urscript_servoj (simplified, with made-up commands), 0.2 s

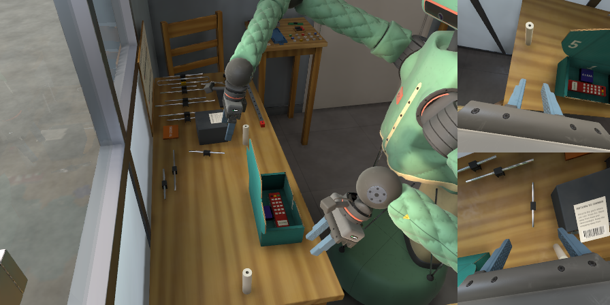R joints 113 12 -107 97 -80 70 -114, 740 176 900, 20 7 -98, 29 -96 0, 94. L joints 122 116 -103 140 73 -85 38, 451 605 899, 52 13 -84, 25 -97 0, 32. Torso joints 463. Camera 549 1138 1601, 15 -76 -64, -98 -17 -2
right: servoj([1.9766, 0.2013, -1.8665, 1.6933, -1.3954, 1.2281, -1.9906])
right: rq_move(36)
left: servoj([2.1320, 2.0195, -1.7905, 2.4383, 1.2776, -1.4912, 0.6578])
left: rq_move(180)
set_torso([0.463])

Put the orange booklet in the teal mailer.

right: servoj([1.9485, 0.2163, -1.8725, 1.5887, -1.3822, 1.2442, -2.1097])
left: servoj([2.1311, 2.0211, -1.7921, 2.4394, 1.2755, -1.4896, 0.6578])
set_torso([0.464])
